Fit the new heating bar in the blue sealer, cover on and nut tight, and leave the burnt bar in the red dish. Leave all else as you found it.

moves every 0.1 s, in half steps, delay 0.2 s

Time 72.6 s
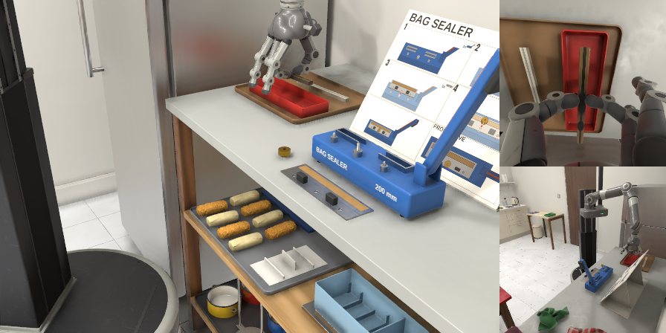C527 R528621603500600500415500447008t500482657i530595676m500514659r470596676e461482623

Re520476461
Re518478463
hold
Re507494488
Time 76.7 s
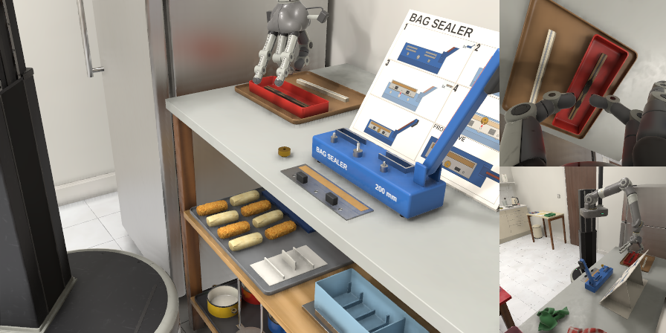C527 R532618608509600496463499407022t500476658i530622660m500521660r470625657e466472611

R524498531502392506500
R524504529500394506500
R526508531498394506500i500503497
R526508533496394506500
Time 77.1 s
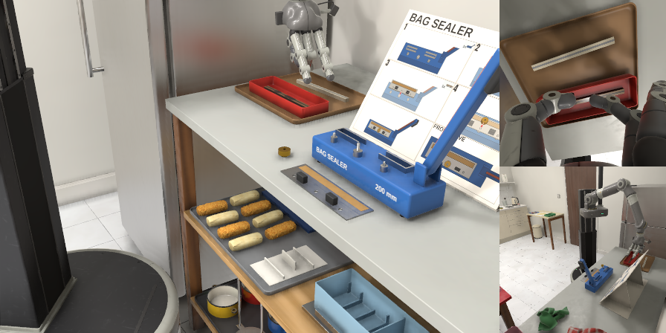C527 R538618615504600502546499411022t500476658i530621660m500521660r470625656e473475601

R526510535496392504500
R524512535498392502500i500503497
R526514531500394500500
R524520529500398500500i500503497
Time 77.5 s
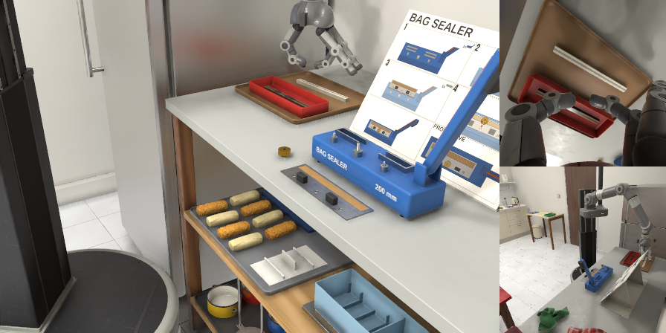C527 R544620623500600500597500475022t500476658i530620661m500521660r470625656e478484597

R519526525500408500500i500503497
R511530517502432500500i500506494
R504528506502460498500
R500518500500482498500i500507494
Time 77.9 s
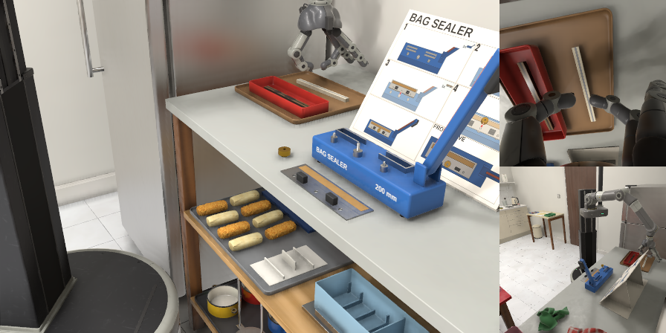C527 R548625629499600499588501547022t500476658i530618663m500521660r470625656e481495595

hold
Ri500504497
Ri500503497
hold
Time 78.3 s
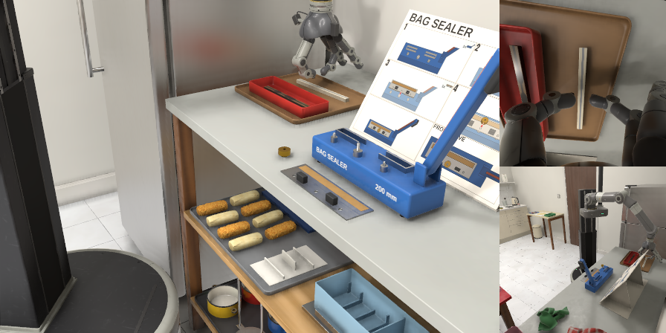C527 R549629629500600500581500558022t500476658i530623659m500521660r470625656e481496595

hold
R500510498
R498522498
R498534498
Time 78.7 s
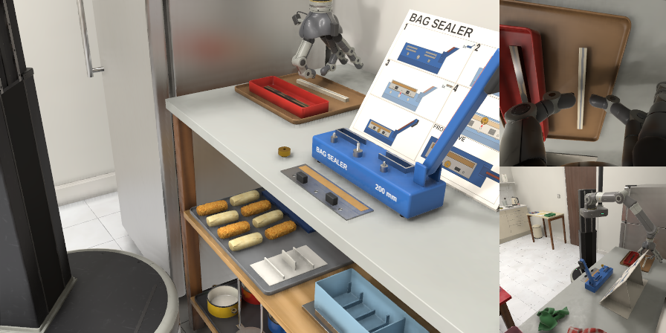C527 R549629629500600500582500558022t500476658i530625657m500521660r470625656e481497595

R500540498500498500500
R498534498
R500520500
R500508500
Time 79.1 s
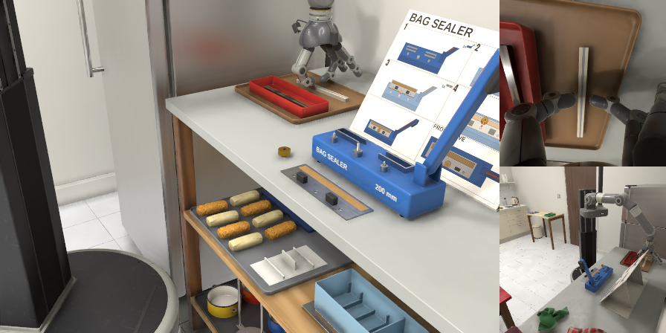C527 R548637629500600499581501559022t500476658i530625657m500521660r470625656e481504595

hold
hold
Rt500505500m500495500
hold
Rm500495500
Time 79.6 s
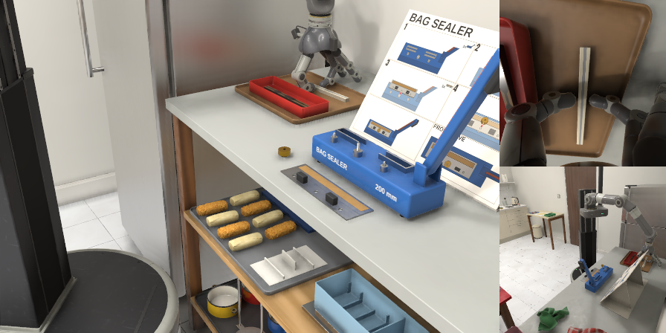C527 R548638629500600500581500559021t500476658i530625657m500521660r470625656e481505595

Rt500504500m500495500
Rm500495500
Rt500499499i500499501m500498499r500499501
Rt500502498i500495505m500495497r500495505
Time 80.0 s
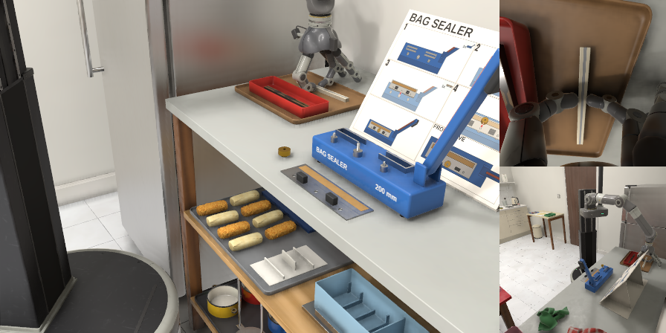C527 R549638629500600500581500559010t500481658i530625657m500515660r470625656e481505595

Rt500505496i500493506m500491494r500493506
Ri500493506m500491495r500493506
Rt500507497i500492506m500490495r500492506
Ri500492506m500490496r500492506
Ri500492506r500492506
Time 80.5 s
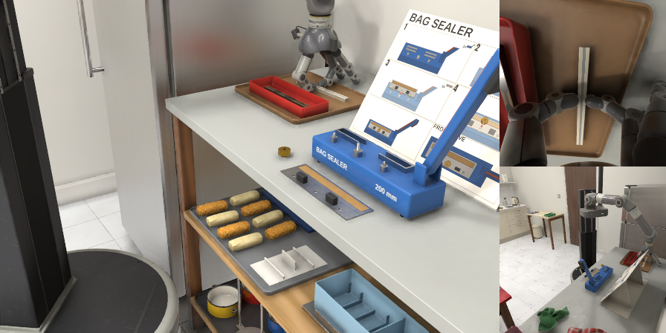C527 R548638629500600499581500559009t500481657i530618663m500514659r470618663e481505595

Ri500492505r500492505
Ri500492505m500490495r500492505
R498498498i500492505r500492505
R496492498i500492505r500492505
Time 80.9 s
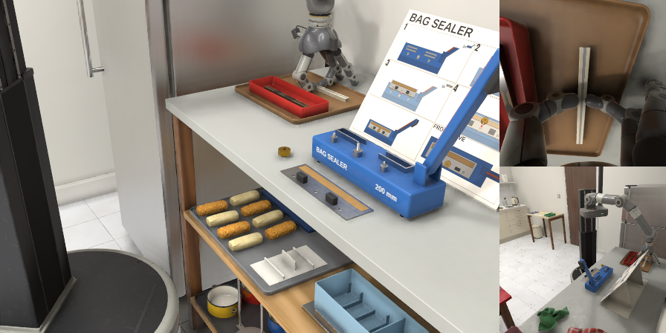C527 R549638629501600500581499559008t500482657i530611668m500514659r470611668e482504595

R498482498i500492505r500492505
R498472500i500493504r500493504
R500458500
R500442500
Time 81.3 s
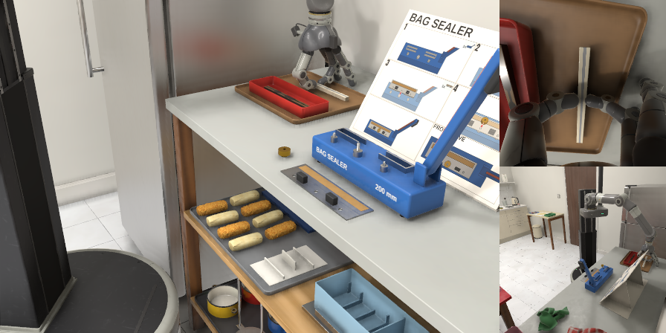C527 R549635629500600500581500559008t500482657i530603673m500514659r470603673e481501594

R500440500i500497501r500498501
R500454500
R500476500
R500492500i500497501r500498500
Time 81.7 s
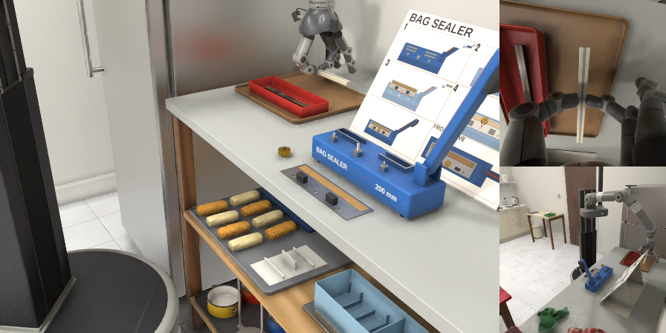C527 R548623629500600500581500559008t500482657i530599675m500514659r470599675e480491594

hold
R500498500r500498501
Rr500498501
R496498498502506500500
R490498493502518500500
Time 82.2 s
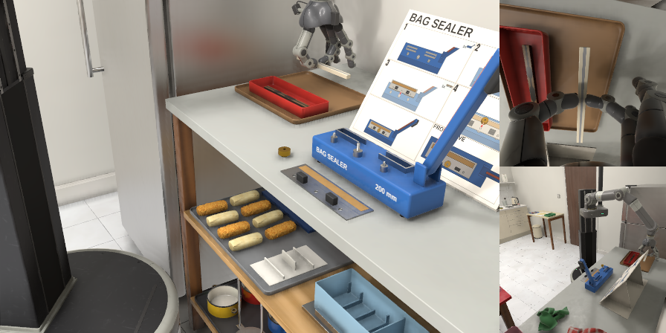C527 R548621629500600500581500559008t500482657i530595676m500514659r470597675e480490594

R481494485500538500500
R469492476500562500500
R458490468500582500500
R452488461500592500500
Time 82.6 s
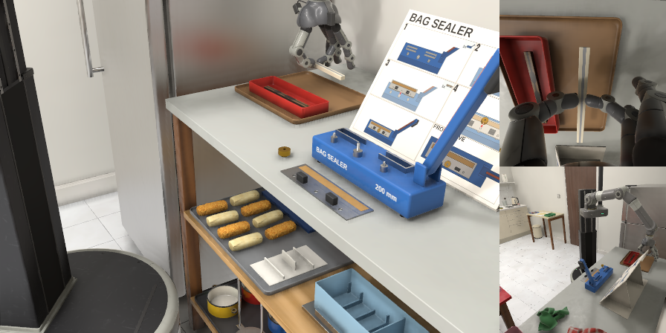C527 R545621626500600500592500539008t500482657i530595676m500514659r470595676e479484594

R450486461500598500500
R448488461500600502500
R448488459500600502500
R450488459500600502500
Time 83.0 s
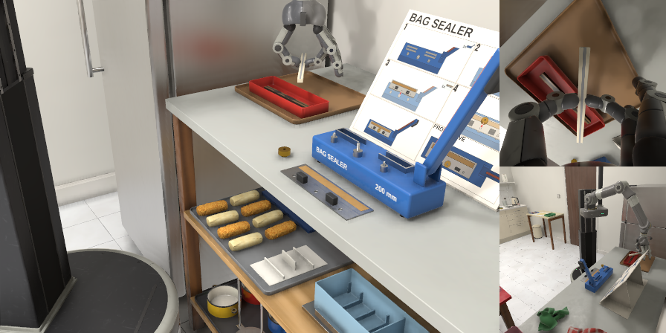C527 R535618618501600500595500468008t500482657i530595676m500514659r470595676e474472597

R450488461498600502500
R450488461498600500500
R448488461500600500500
R448488459500600502500
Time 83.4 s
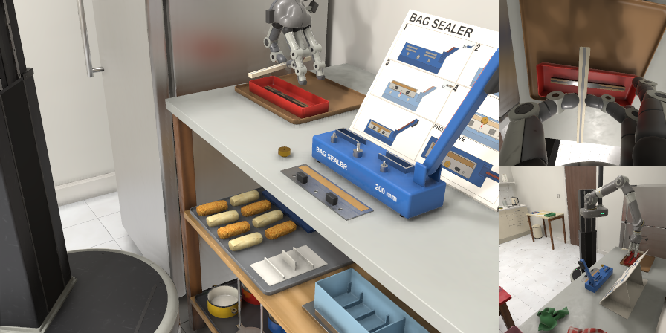C527 R523616609500600500544500410008t500482657i530595676m500514659r470595676e468464601

R452488455500600502500
R459488448498598500500e482476505
R478490427498588500500e495484488
R507490400500574500500
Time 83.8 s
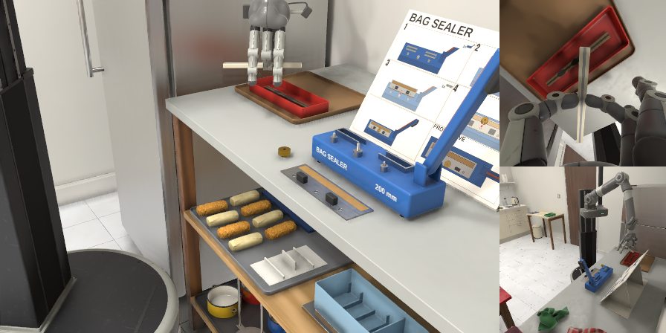C527 R512613599500600500467500406008t500482657i530595676m500514659r470595676e463458604

R532494386500552502500
R550498384500526502500
R560500389500512500500
R562500389500508500500
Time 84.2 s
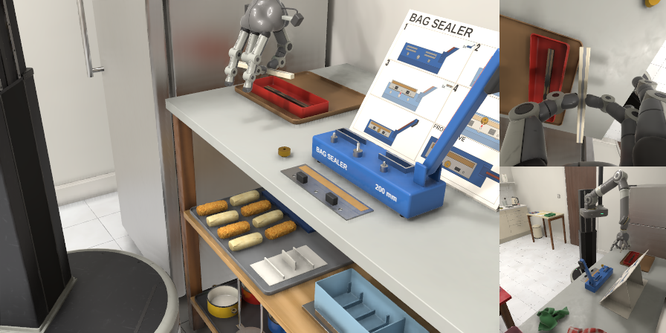C527 R515611577500600500426500433008t500482657i530595676m500514659r470595676e468459594

R562500389500508500500
R562500389500508500500
R562500389500508500500
R562500389500508498500
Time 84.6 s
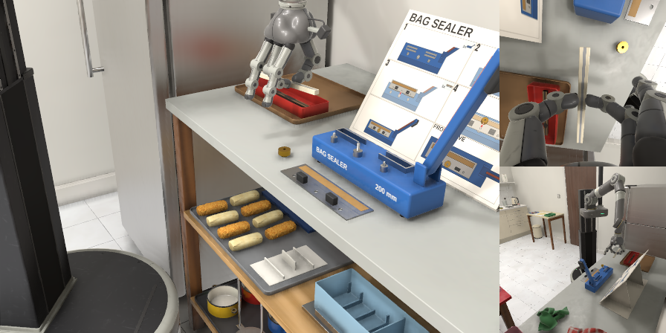C527 R529611553499600500421500439008t500482657i530595676m500514659r470595676e476466581

R562498389498508498500
R562498391500508498500
R562500391500508498500
R562500389500508498500
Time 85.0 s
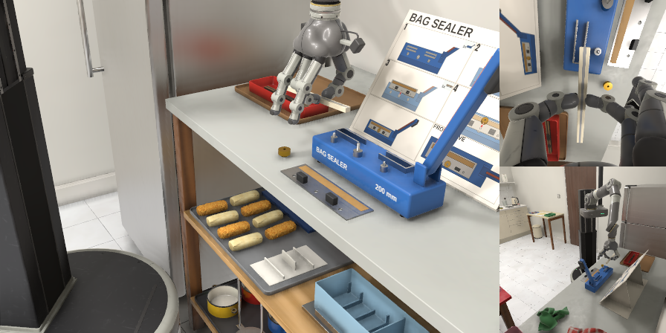C527 R543611528499600500417499444008t500482657i530595676m500514659r470595676e482478566

R559504401500508498500
R554512417498506498500
R547520438498504498500
R534524468
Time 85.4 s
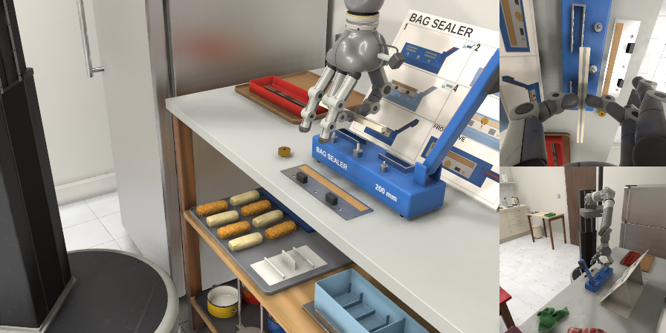C527 R557612505499600500414499449008t500482657i530595676m500514659r470595676e485495549

R521522489
R510512499
hold
hold
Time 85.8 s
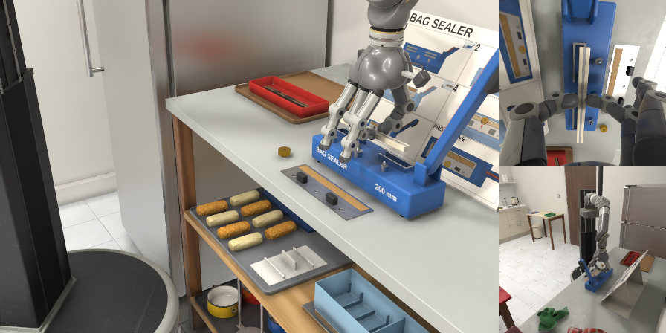C527 R563617498499600499414499450008t500482657i530595676m500514659r470595676e485507542

R502500502502502498500
R502502502
R502504500
R504508502
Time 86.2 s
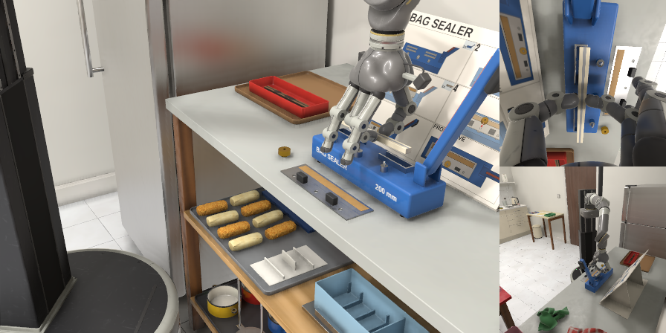C527 R563617498500600500413500451008t500482657i530595676m500514659r470595676e485507542

R504510502
R504510502502500502500
R504508502
R504510500
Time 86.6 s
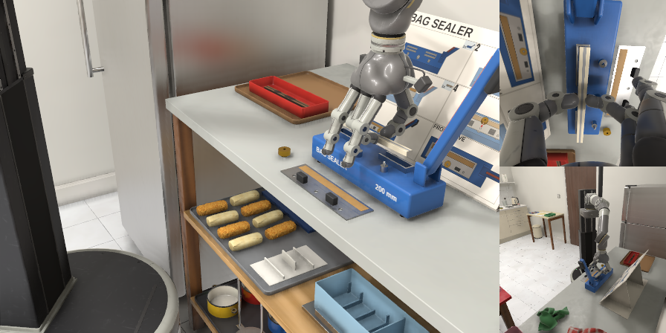C527 R564619499500600500413500451008t500482657i530595676m500514659r470595676e485510541

R502510500
R500510500502500500500
R500510500
R498512500
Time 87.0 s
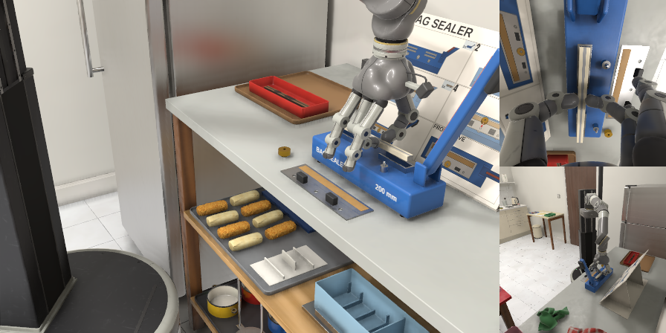C527 R565621499499600501413500451008t500482657i530595676m500514659r470595676e484514539

R502510502
R502510500
R500510500
R500510500
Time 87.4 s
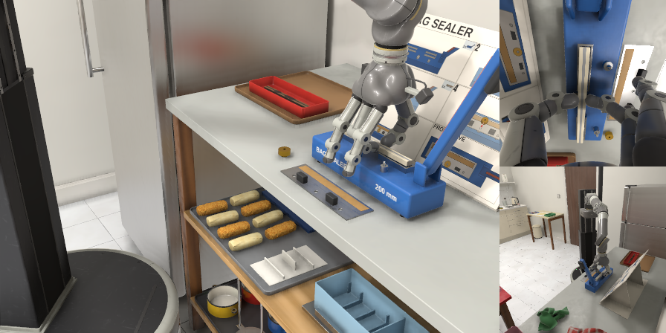C527 R565623499499600502413500451008t500482657i530595676m500514659r470595676e484517538

R500510500
R500506500
hold
hold
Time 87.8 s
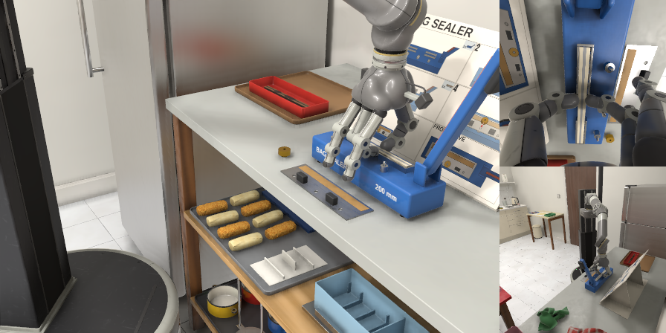C527 R565626499499600502413500451008t500482657i530595676m500514659r470595676e483519538

Rt500504499m500493497
Rt500501499m500498499
Rt500499500m500501500
Rt500497500m500502500
Rt500496500m500503500
Rt500494500i500504498m500506500r500504498
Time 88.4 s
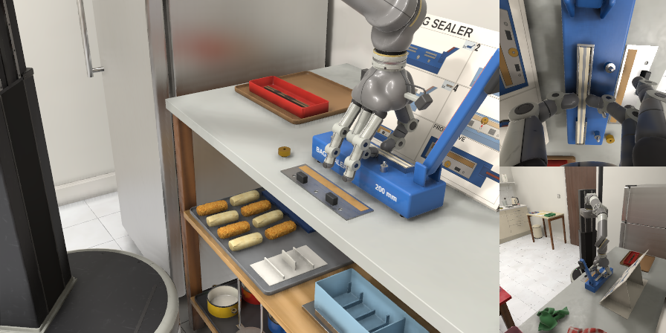C527 R565625499499600502413500451011t500481657i530595676m500515660r470595676e483519538

Ri500515492m500507500r500516491
Ri500520488m500507500r500520489
Ri500519488m500505501r500519488
Ri500513490r500514490
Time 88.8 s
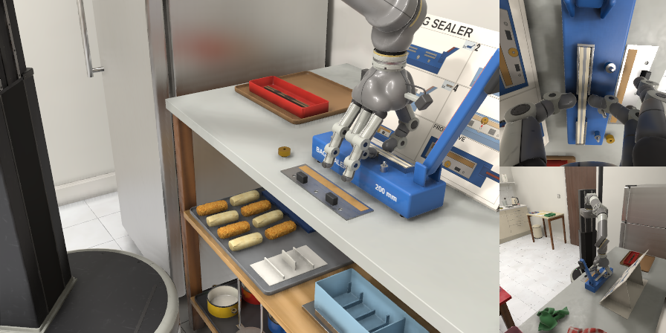C527 R565626499499600502413500451022t500476657i530604671m500521659r470605671e483519538

Rt500501501i500510493r500506495
Rt500501501i500506495r500505496
Ri500504497m500502501r500505495
Rt500503499i500500501m500497499r500503497
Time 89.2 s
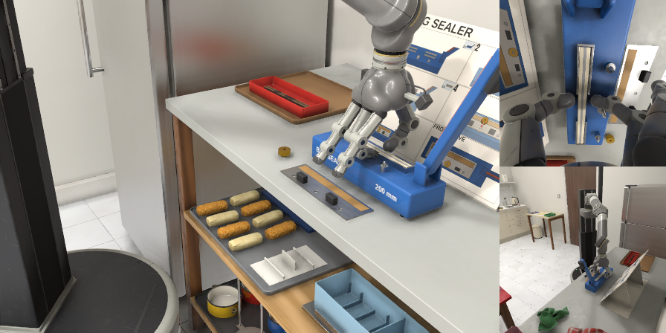C527 R565626499499600502413500451025t500475657i530622659m500524659r470620661e483519538

R500496500t500505498i500493506m500492497r500498501
R500482500t500507497m500488495r500492506
R496466496t500498501i500495504m500501502r500500501
R485450481i500510492m500505503r500505496
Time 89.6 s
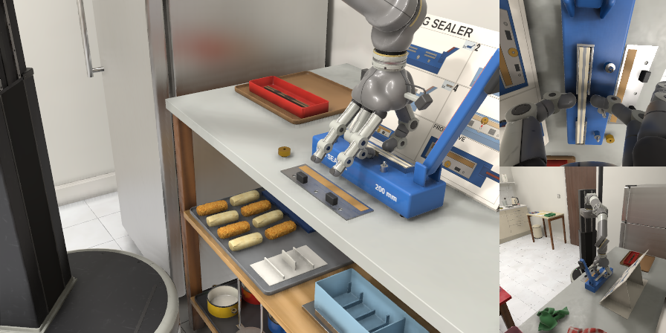C527 R565625499499600502413500451017t500479657i530619662m500519658r470621660e484517538

R478444471
R480458471498500500500
R483478479496500500500i500504496
R493492490i500501499
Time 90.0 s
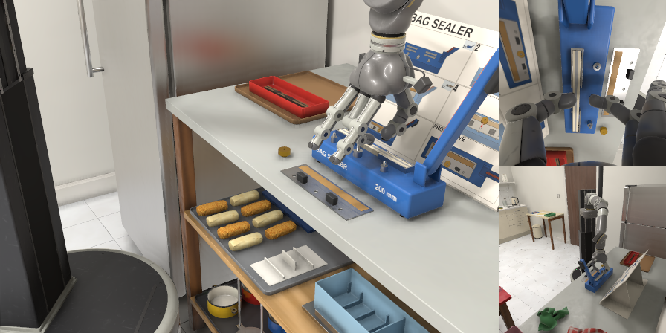C527 R561614494500600502413501451022t500476658i530623659m500521660r470624658e484504540

Ri500501499
Ri500503497
Ri500503497
Rt500499501m500501501
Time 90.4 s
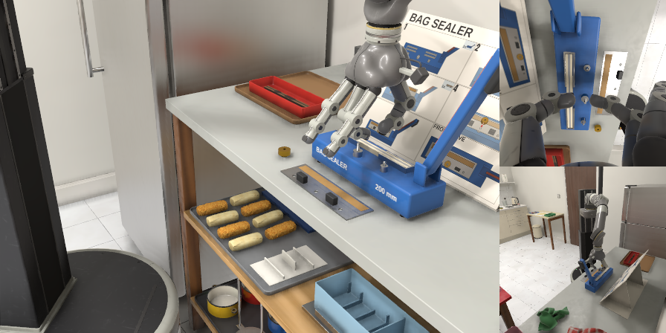C527 R560613492500600500413500451023t500476658i530623659m500522660r470624657e484502540

Rt500490510m500511510
Rt500467520m500534519
Rt500447518m500554517
Rt500444508m500550508
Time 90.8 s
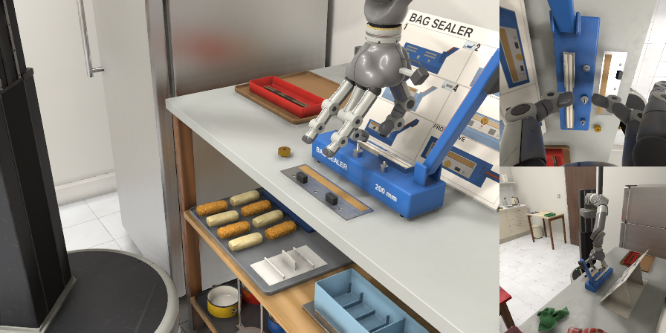C527 R560613492500600500413500451047t500465669i530623659m500535671r470624657e484502540

Rt500464500
Rm500516498
Rt500493498m500508498
Rt500495498
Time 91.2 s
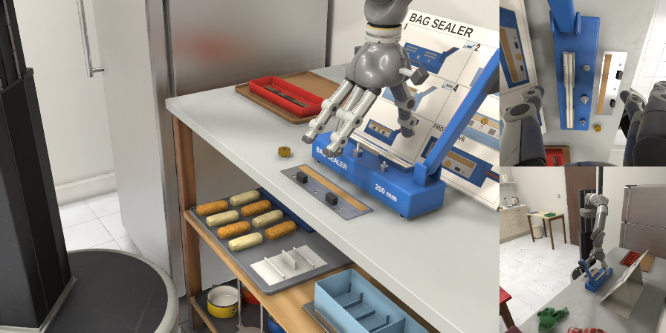C527 R560613492500600500413500451150t500412678i530623659m500586679r470624657e484502540

R498500500t500502498i500502498m500495499
R494500496t500510499m500489500
R490500491t500510499m500489499
R481500485t500510499m500489499
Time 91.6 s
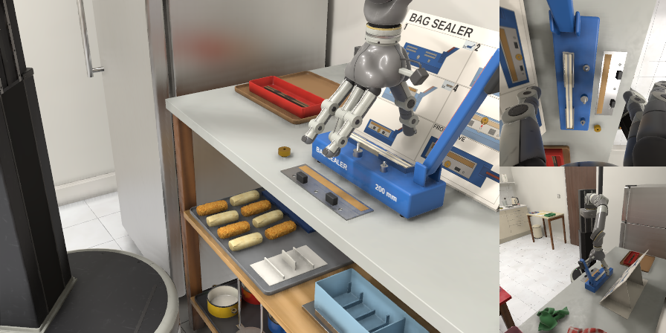C527 R559613492500600500413500451145t500414676i530622660m500583679r470624657e484502540

R475500479t500508500m500489500
R471500476t500507500m500488500
R469502476t500506500m500488500
R469502478t500507500m500488500
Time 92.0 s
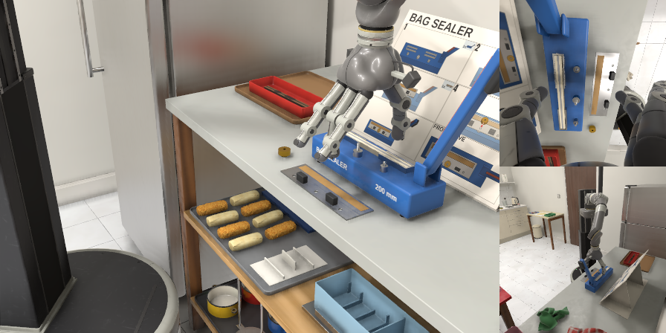C527 R554613488500600500413500451120t500425676i530622660m500568678r470624657e484498539

R471502478t500508500m500488500
R469504476t500508500m500488500
R469504474t500509500m500488500
R471508476t500509500m500488500
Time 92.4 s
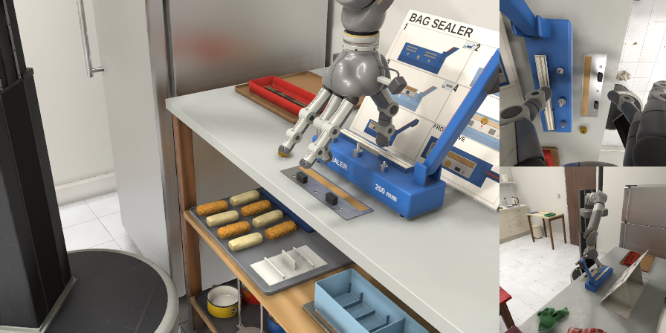C527 R548614483500600500413500451097t500433676i530622660m500553678r470624657e483494537

R473512479t500510500m500488500
R475518483t500510500m500488500
R479520485t500510500m500488500
R486516491t500509500m500488500
